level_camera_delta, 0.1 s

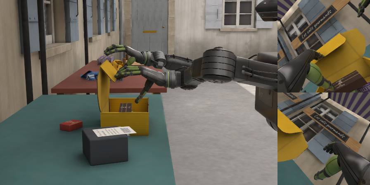R -115 176 1676, -86 47 -21, -39 -87 -31, 88, tips 15 -5 125, 21 98 125, 4 98 125, -13 99 122, -27 98 106. L -42 237 1379, -81 59 2, 59 81 -1, 96, tips 16 12 123, 21 -98 127, 4 -107 125, -13 -107 122, -28 -104 102. Base. Camera 390, 0 18 98, 100 1 0

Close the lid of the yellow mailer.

R500500500500500500501t500500500i500499500m500500500r500500500l500501499 L508484497500500499500t500500500i500496499m500501500r500500500l500500500 B500500500
